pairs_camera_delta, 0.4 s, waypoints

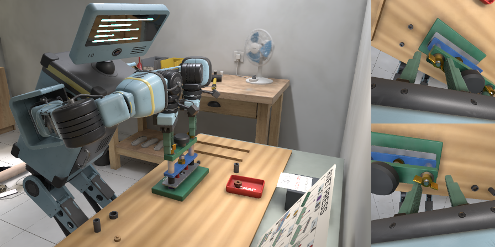R -54 75 990, 0 94 33, -12 33 -94, 44. L 26 23 1136, 2 94 33, -11 33 -94, 44. Base. Camera 1390, -1 -94 -33

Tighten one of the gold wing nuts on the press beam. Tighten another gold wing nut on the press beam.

R: position x=+15 y=+1 z=-1 rotation rx=-0.3 ry=+0.2 rz=-0.2 | L: position x=-15 y=+0 z=+1 rotation rx=-0.2 ry=+0.3 rz=+0.5 grip=+1 | base forward=+0 left=+0 turn_left=+0.0
